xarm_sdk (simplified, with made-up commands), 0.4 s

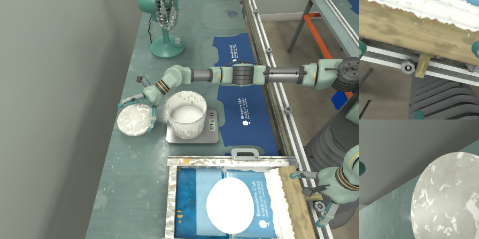R 665 -743 90, 91 -17 -37, -36 7 -93, 142, tips 0 -82 144, 87 44 136, -87 44 136. L 447 -70 102, 0 0 -100, 0 -100 0, 142, tips 0 82 147, 71 -41 147, -71 -41 147. Camera 830 -204 775, -34 -45 -82, -73 68 -7
right.set_servo_cartesian([665.1, -743.2, 90.0, -111.8, 0.4, -100.4])
right.set_gripper_position(850)
right.move_thumb(0.0, -81.9, 143.8)
right.move_index(87.0, 43.8, 136.4)
right.move_middle(-87.0, 44.4, 136.1)
left.set_servo_cartesian([447.4, -69.5, 101.7, -179.9, 0.1, 0.0])
left.set_gripper_position(850)
left.move_thumb(0.0, 82.0, 146.6)
left.move_index(71.1, -41.0, 146.5)
left.move_middle(-71.1, -41.0, 146.5)

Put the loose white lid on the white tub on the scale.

right.set_servo_cartesian([664.9, -743.2, 90.2, -111.8, 0.4, -100.4])
right.move_thumb(0.0, -82.6, 143.1)
right.move_index(69.0, 39.9, 144.4)
right.move_middle(-70.2, 40.6, 144.2)
left.set_servo_cartesian([447.5, -69.7, 101.7, -179.8, 0.1, 0.0])
